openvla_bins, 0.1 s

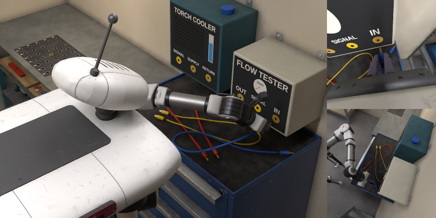R 341 57 1691, 60 26 76, 62 44 -65, 14. Base. Camera 2143, -2 -81 -58

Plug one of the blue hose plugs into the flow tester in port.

131 125 130 128 127 127 0 128 128 128
